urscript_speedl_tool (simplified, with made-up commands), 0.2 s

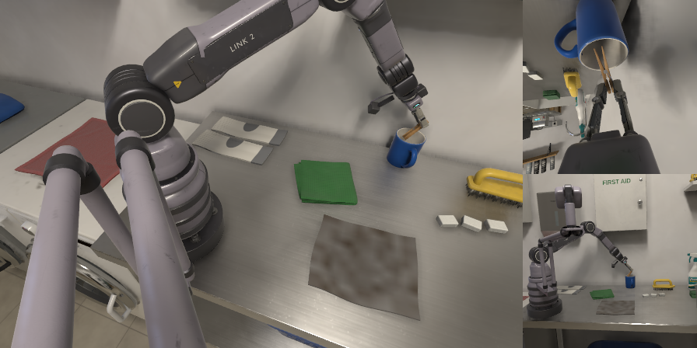R 432 419 622, 65 75 10, -14 0 99, 11. Camera 569, 0 71 70, 100 0 0

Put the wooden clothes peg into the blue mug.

speedl(in_tool([0.056, 0.007, 0.076, 0.00, 0.00, 0.00]), a=5)
rq_move(255)
